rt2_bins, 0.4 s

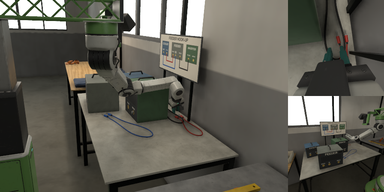R 898 308 87, 27 47 -84, 95 2 32, 26. Base. Camera 145 -1030 655, 34 89 -29, 94 -35 3

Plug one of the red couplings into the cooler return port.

0 129 129 128 128 127 129 184 128 128 128
